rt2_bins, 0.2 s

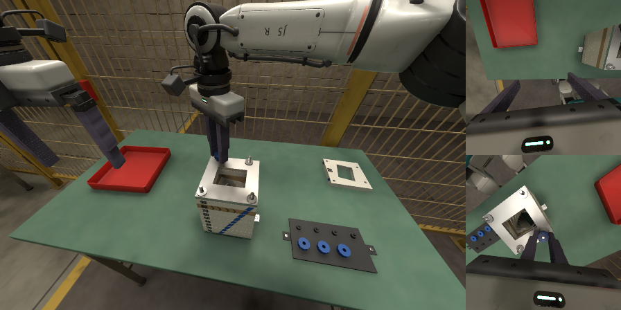R 467 44 203, 0 0 -100, 75 66 0, 27. L 373 300 266, 0 0 -100, -1 -100 0, 128. Base. Head 1 41. Camera 154 2 472, 76 1 -65, 2 -100 0

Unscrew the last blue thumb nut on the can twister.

0 129 128 128 128 128 213 224 128 128 128 128 128 128 0 128 128 128 128 128
